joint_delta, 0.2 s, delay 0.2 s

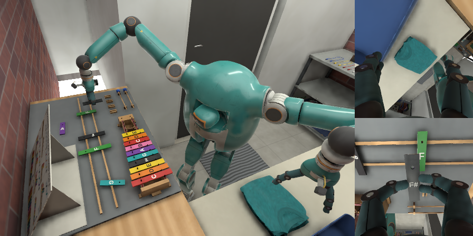R joints 55 126 -75 98 -59 58 -78, 275 -633 927, 1 0 -100, -51 -86 -1, 18, tips 0 -18 130, 12 17 131, -12 17 131. L joints 14 107 23 115 -66 101 -55, 339 402 1081, 0 0 -100, 0 -100 0, 126, tips 0 75 145, 12 -74 147, -12 -74 147. Torso joints 453. Base. Camera 853 219 1646, -67 -36 -65, -53 85 8

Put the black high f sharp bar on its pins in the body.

R475534579691427471703485t500509495i500493497m500494497 L500500499500500499500500 B500500500
